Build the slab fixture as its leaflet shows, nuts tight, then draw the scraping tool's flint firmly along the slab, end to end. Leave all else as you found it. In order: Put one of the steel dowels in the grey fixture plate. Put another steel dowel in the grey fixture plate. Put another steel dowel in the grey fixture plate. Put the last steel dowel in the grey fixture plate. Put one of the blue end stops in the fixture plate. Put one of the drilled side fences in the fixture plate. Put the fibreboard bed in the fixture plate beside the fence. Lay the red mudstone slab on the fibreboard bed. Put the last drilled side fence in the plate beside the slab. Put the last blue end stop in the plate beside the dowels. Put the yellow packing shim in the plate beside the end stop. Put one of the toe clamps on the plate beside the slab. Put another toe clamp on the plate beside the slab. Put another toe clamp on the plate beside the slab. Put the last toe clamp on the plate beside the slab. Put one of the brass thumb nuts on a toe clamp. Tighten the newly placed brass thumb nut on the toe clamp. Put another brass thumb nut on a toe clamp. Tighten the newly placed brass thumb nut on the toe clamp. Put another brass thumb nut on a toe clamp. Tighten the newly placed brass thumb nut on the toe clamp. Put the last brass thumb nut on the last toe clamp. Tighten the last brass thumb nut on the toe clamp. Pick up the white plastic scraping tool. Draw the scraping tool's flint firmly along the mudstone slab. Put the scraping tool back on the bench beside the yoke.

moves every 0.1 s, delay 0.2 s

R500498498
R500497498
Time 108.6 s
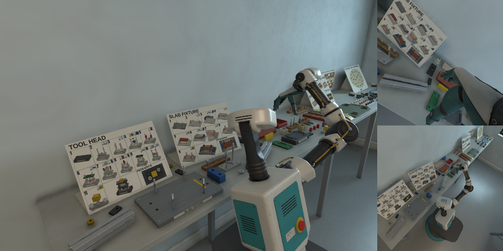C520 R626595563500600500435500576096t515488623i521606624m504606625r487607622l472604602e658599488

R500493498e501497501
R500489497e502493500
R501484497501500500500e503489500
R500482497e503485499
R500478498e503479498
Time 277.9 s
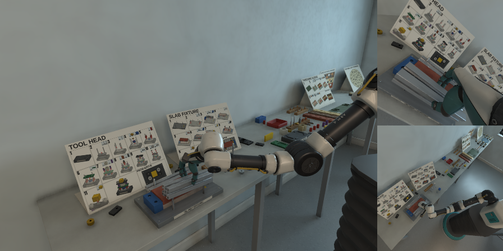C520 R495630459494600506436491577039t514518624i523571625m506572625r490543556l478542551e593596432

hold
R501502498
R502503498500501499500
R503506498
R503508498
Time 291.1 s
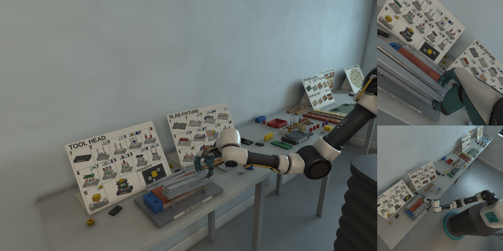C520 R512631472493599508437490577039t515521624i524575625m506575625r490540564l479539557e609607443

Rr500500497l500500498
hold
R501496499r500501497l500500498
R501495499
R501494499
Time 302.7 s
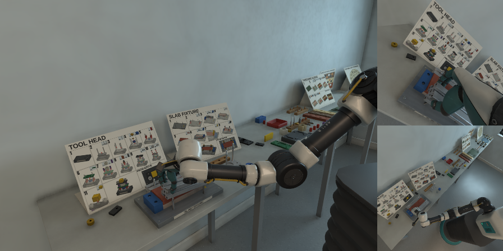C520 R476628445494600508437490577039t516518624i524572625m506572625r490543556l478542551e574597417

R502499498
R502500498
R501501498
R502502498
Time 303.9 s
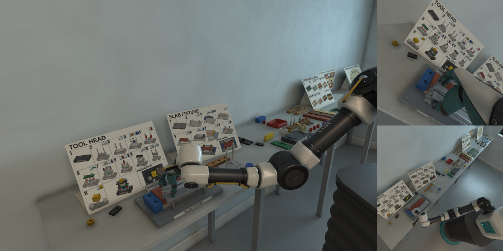C520 R476632444493599508437490577039t516519624i524572625m506572625r490543556l478542551e575597416

hold
R501498499
hold
R501498499
Rt502544483m499480493
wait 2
Rt500524495i499489498m500490497
Rt501500500i501500500m500499500
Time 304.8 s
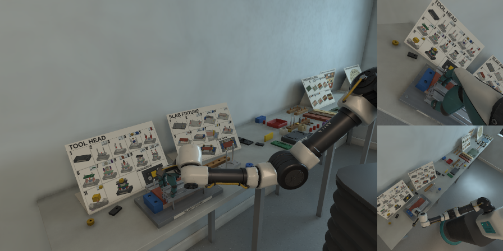C520 R476632444494599508437490577039t516519624i524572625m506572625r490543556l478542551e575597416

Rt500498500i500502500m500502500
Rt500497500i500504500m500504500
Rt500491499i499510500m500510500r500499502l500499501
Rt499490499i500512500m500512500r500500504l501498505
Rt499494500i500507500m500508500r500499504l500499504
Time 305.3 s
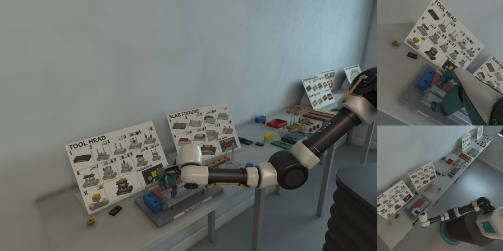C520 R476632444493599508437490577045t516515625i524575626m506575625r490543556l478542551e575597416

Rt499499500m500502500r500498506l501498504
Rr500498505l501499504
Rt500502500r500500503l501499504
Rr500500502
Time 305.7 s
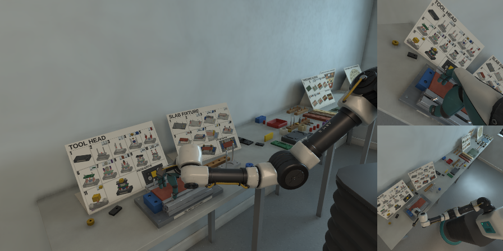C520 R476632444493599508437490577062t515508624i524585626m506585625r490541562l478539556e575597416

Rr500500502
hold
Rr500499501
Rl500500501
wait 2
R514496507499502501500t500488500i500512500m500512500
R527494515498503501500t500479499i500519500m500522500
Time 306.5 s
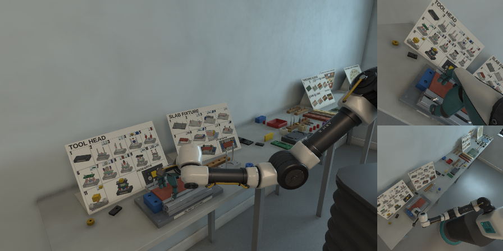C520 R476632444493599508437490577060t515509624i524584626m506584625r490540566l479539560e575597416

R538493523497503502500
R541492525497503502500t500489498
R543492526497504502500t500497499i500504499
R543492526496504502500
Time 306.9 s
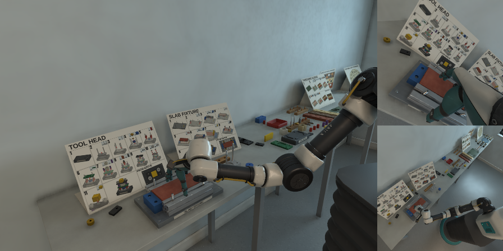C520 R488630452491599505441491580096t515489623i524603625m506605626r490540566l479539560e585605425

R542492525496504502500
R542492525497503502500
R541492525497503502500
R536493522497503502500
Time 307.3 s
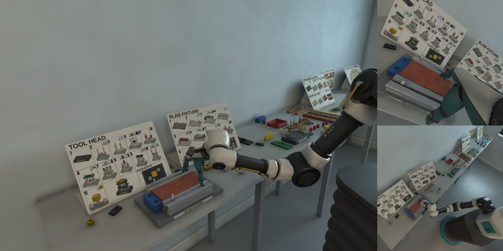C520 R502628462489599501445493583096t515488623i524606624m506606625r490540566l479539560e595609435

R523494513
R509497504
hold
hold
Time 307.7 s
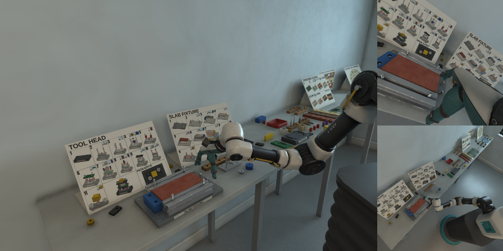C520 R514626470486599498448495585096t515488623i524606624m506606625r490540566l479539560e609608452

hold
hold
hold
B499499500
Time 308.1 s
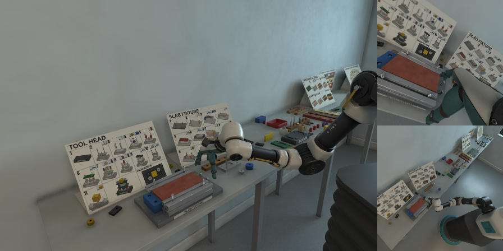C520 R513626470487599498447495585096t515488623i524606624m506606625r490540566l479539560e609608452

B498497499
B497494498
B495491498
B493488497
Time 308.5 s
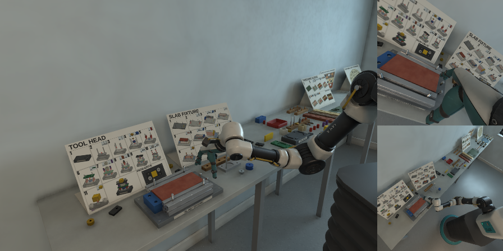C520 R514626471487599498448495585096t515488623i524606624m506606625r490540566l479539560e609608453

B492486496
B491484496
B489482495
B487480494
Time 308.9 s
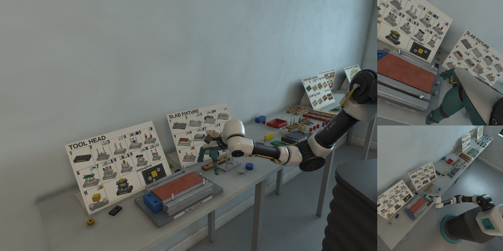C520 R517626478486599498448495586096t515488623i524606624m506606625r490540566l479539560e612608458

B486477494
B485475494
B484473493
B483471492
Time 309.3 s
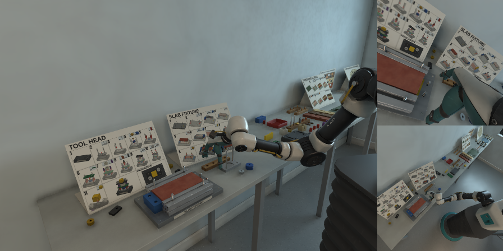C520 R524626491486599498450495586096t515488623i524606624m506606625r490540566l479539560e619608470

B482469491
B480468491
B479466491
B479465490
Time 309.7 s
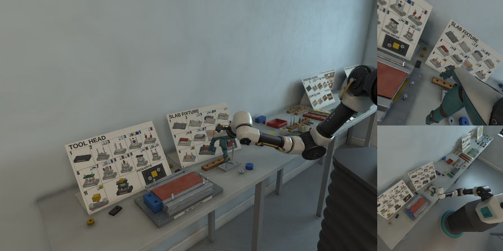C520 R532626507487599499452495588096t515488623i524606624m506606625r490540566l479539560e627608484

B478463490
B477462490
B476461490
B476460489
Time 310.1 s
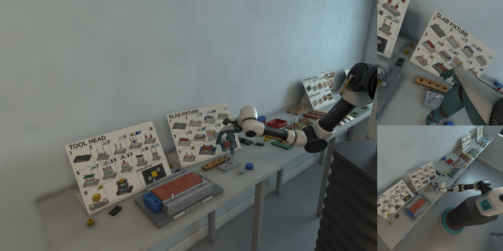C520 R543626526486599499455495589096t515488623i524606624m506606625r490540566l479539560e637608501

B475459488
B475459488
B475459489
B475458489
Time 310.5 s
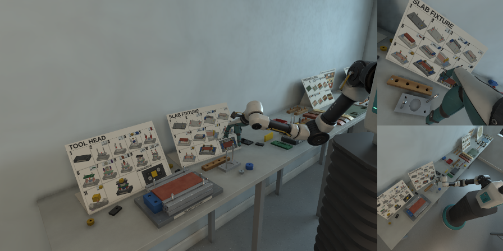C520 R556626548486599499458495590096t515488623i524606624m506606625r490540566l479539560e649608519

B475458489
B475458488
B475458488
B475459489
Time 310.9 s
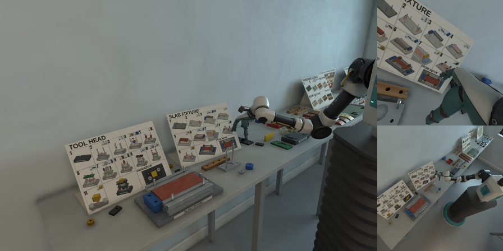C520 R570626569486599500461495592096t515488623i524606624m506606625r490540566l479539560e662608537

B474459489
R501498499 B475460489
B476460489
B477461490
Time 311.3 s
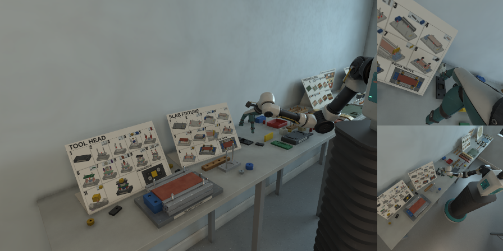C520 R583626587486599500463495593096t515488623i524606624m506606625r490540566l479539560e672608550

B478462490
B478463490
B479465490
B480467491
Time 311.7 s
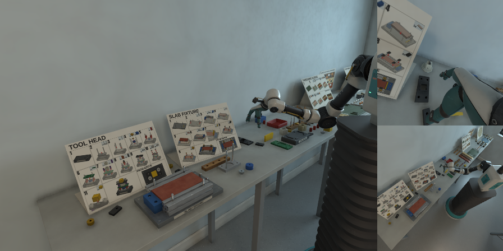C520 R599626608486599501466495594096t515488623i524606624m506606625r490540566l479539560e688608570

B480468491
B481469492
B483471492
B484474493
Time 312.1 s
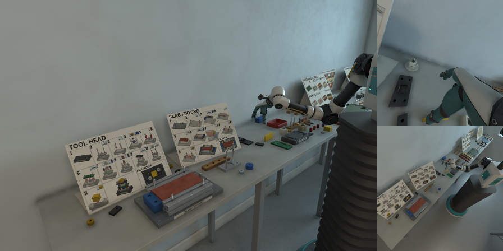C520 R611626623486599501469495595096t515488623i524606624m506606625r490540566l479539560e700608583

B485476493
B487478494
B488480494
B489482495
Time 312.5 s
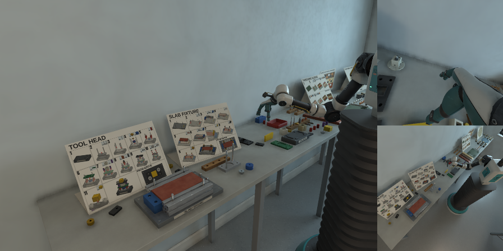C520 R620626634486599501471495595096t515488623i524606624m506606625r490540566l479539560e707608591

B491484496
B493487497
B494489497
B495492498
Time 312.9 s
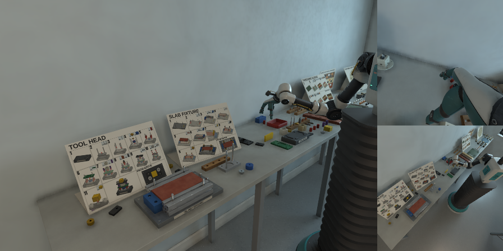C520 R627626642486599501472495596096t515488623i524606624m506606625r490540566l479539560e713608598

B496494499
hold
hold
hold
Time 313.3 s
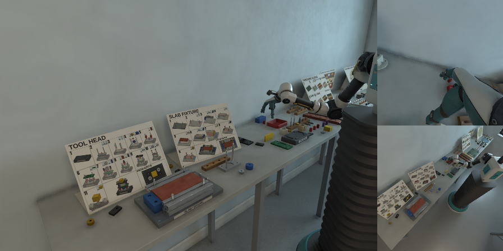C520 R630626645486599501472495596096t515488623i524606624m506606625r490540566l479539560e716608602

hold
hold
hold
hold
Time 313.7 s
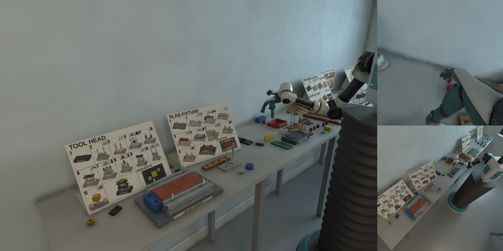C520 R629626645486599502472495596096t515488623i524606624m506606625r490540566l479539560e717608602

hold
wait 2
R500498499
Re500502504
Re499505505
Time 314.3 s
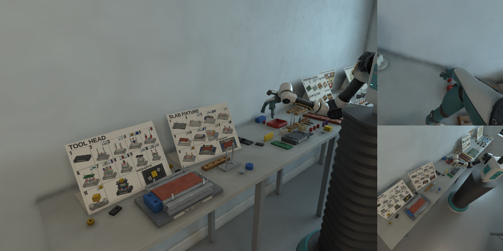C520 R630626645486599502472495596096t515488623i524606624m506606625r490540566l479539560e717608602

R500498499e498508506
Re497509507
Re497510508
Re496512509
